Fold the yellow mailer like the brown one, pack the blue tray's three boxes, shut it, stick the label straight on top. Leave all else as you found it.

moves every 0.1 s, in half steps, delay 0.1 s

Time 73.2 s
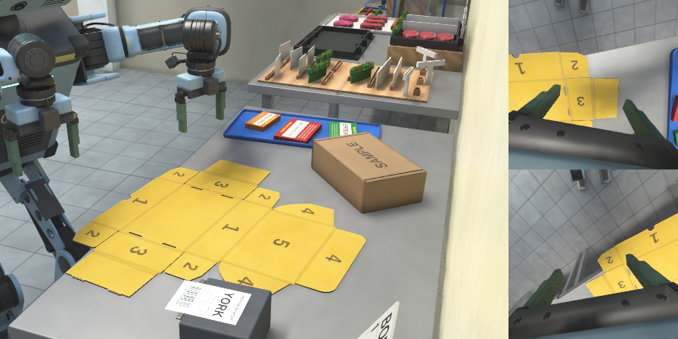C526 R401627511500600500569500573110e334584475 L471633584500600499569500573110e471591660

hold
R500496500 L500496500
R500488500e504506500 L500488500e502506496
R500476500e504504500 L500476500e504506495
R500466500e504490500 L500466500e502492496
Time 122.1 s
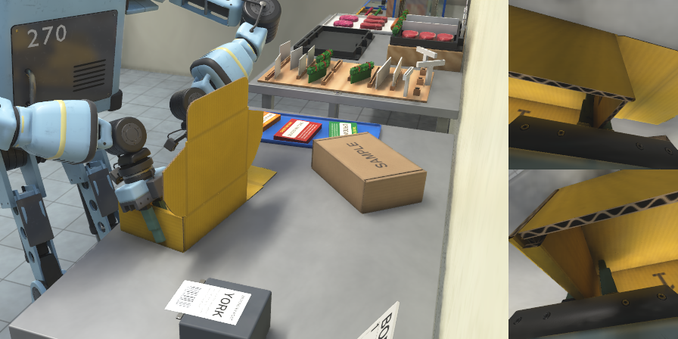C526 R459661500536591477550502586020e377585477 L486662552535591479549501587003e505576619

R501530502490502506500
R501530502492504505500
R503528505494504502500
hold
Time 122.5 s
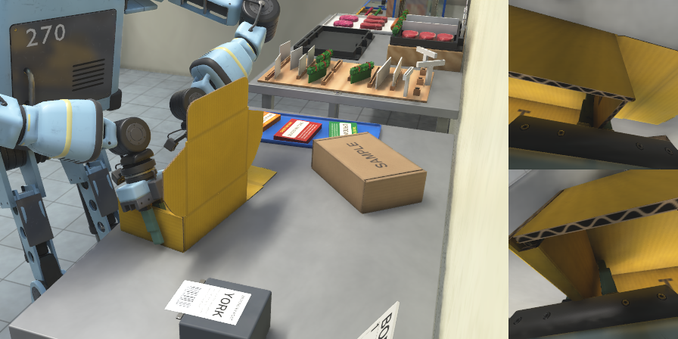C526 R458662499531591473551508586019e379585478 L486662552535591479549501587003e505576619

R506526506
hold
L504502500500500500500
hold
hold
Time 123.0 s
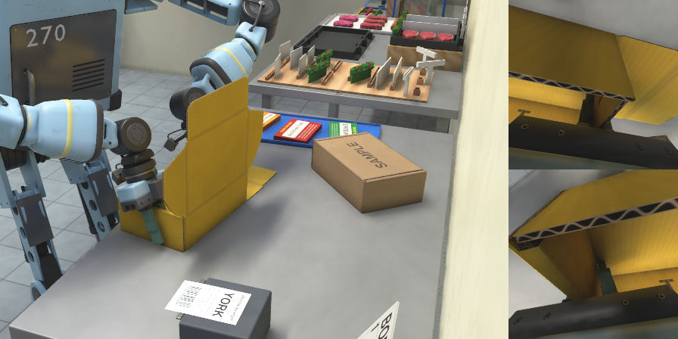C526 R458662499531591474551507586019e379585478 L486662552535591479549501587003e505576619

hold
hold
R502524503506500494488 L503502498500500500517
R498522504512498493500
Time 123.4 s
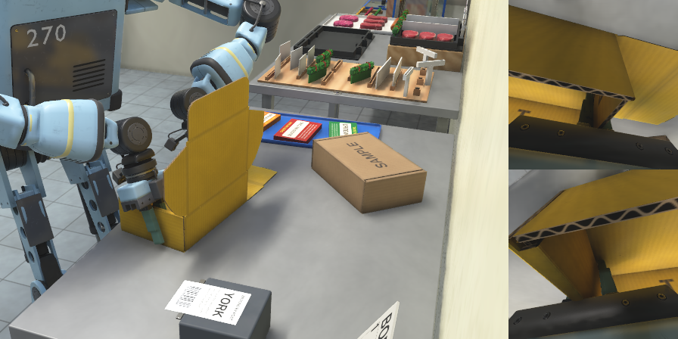C526 R459662500532592476550505586019e378585477 L486662552535591479549501587003e505576619

R496520498507498493500
R495524496 L498498501
L491470508503500498500
L484438515504500500500
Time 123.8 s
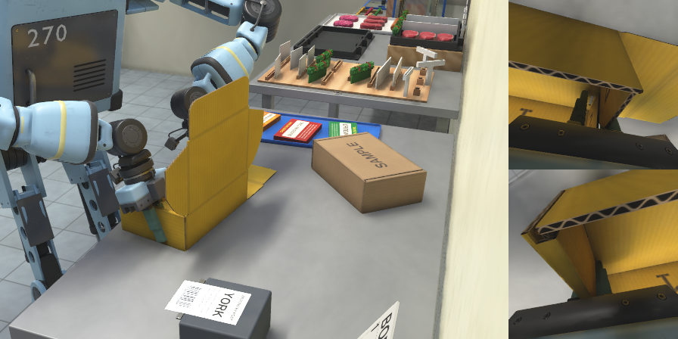C526 R459662500535592481549500587009e376585476 L486659553536591480549500587020e506575620

L479416516507500507500
L485412517507502515480
L510436541498504520500
L536468572491504523500
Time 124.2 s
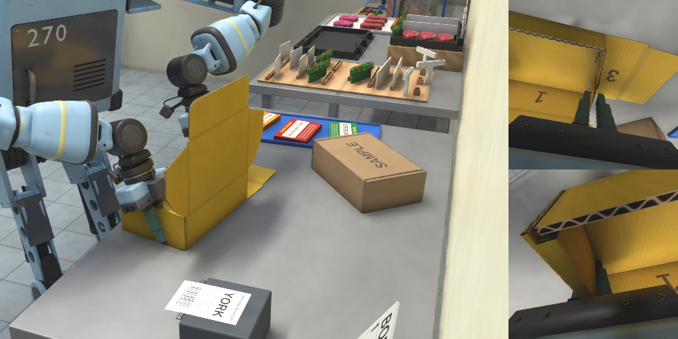C526 R459662500535592481549499587009e376585476 L483642558527594480551503586000e509564629

L548486588486504523500
L550488587484504524500
R493514497 L548486583484504524500
R493508497501502497500 L548484583486504523500
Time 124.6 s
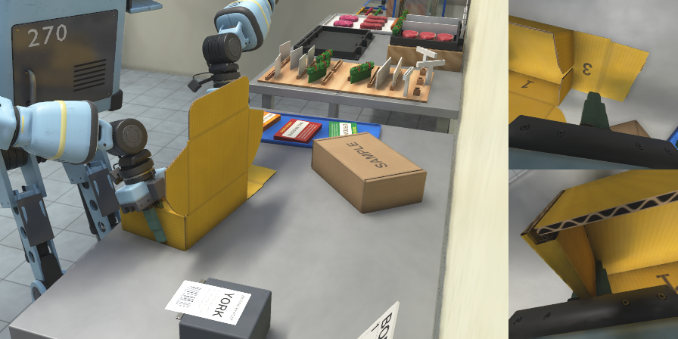C526 R459662500535592480549500587009e376585476 L494638577510594469551522583000e506559664

R495506496510502494500 L549484585486504523500
R495506496520500487500 L546486580485504521500
R496506498525500484500 L528492548490502514500
R496506498527500483500
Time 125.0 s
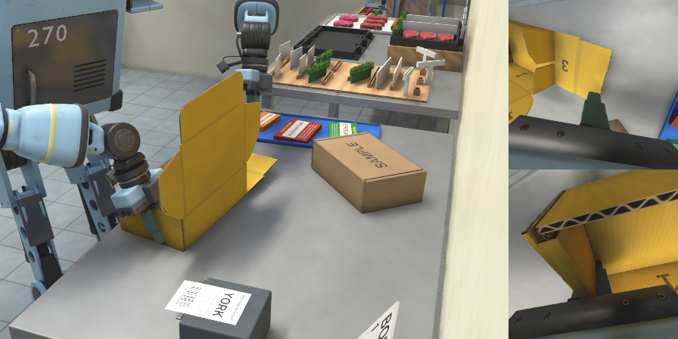C526 R458662500541591492549486586009e370585473 L504635593497591459549537579000e495556686

R497506499527500483500 L500504500
R497506499525500484500 L497504495
R499506498514500489500 L481506467
R500506500502500496500 L464506440e539498438
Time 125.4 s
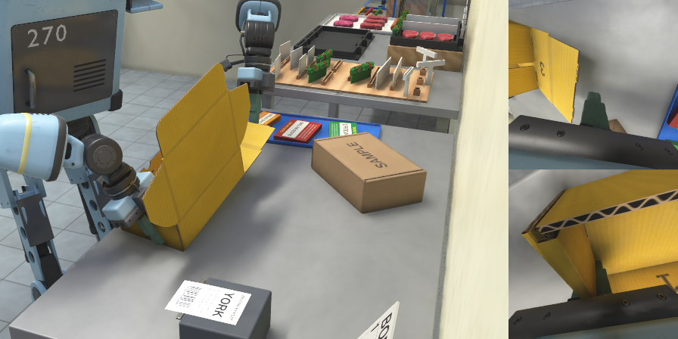C526 R458662499550587506547467582009e363586472 L503635592497591459549537579000e495556686

R501506502489500505500 L470500448e530498450
R499506503479500511500 L485492469
R502508511476500511500 L479494463
R503508508474500512500 L476492444500502500520
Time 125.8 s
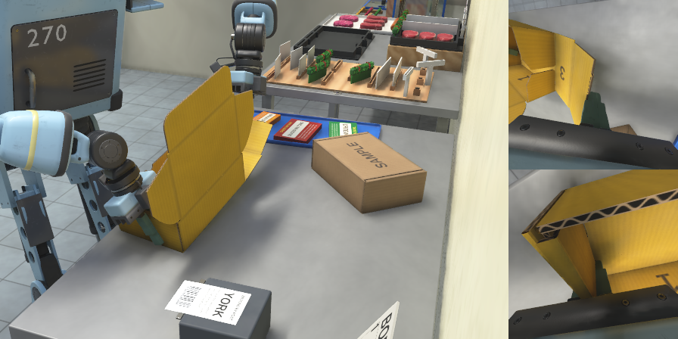C526 R458662499543590494550482585009e368586473 L497634581497591459549537579000e502556675

R502516506475498513500 L472502430
R502522506477498512500 L471512424502500499540
R500524504485498507500 L472514426502498496528
L477512430505498492535e522506408
